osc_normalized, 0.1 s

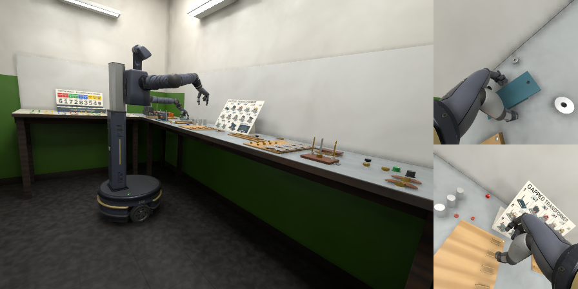R 454 -394 1028, 0 0 -100, 99 -13 0, 38, tips 15 11 124, 15 83 125, 6 44 74, -10 40 66, -21 39 60. L 720 314 834, 1 0 -100, -99 11 -1, 77, tips 15 -1 125, 24 -93 126, 6 -93 125, -10 -40 66, -21 -39 60. Base. Camera -576 -1758 1025, 65 73 -19, 75 -65 8

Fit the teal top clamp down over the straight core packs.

[0.000, 0.000, 0.000, 0.000, 0.000, 0.000, 0.21, 0.000, 0.000, 0.000, 0.000, 0.000, 0.000, 0.000, 0.000, 0.000, 0.000, 0.000, 0.000, 0.000, 0.000, 0.000, 0.000, 0.000, 0.000, 0.000, 0.000, 0.000, -0.52, -0.001, -0.021, 0.001, 0.000, 0.018, 0.000, -0.005, 0.025, 0.000, 0.000, 0.000, 0.000, 0.000, 0.000, 0.000, 0.000, 0.000, 0.000]
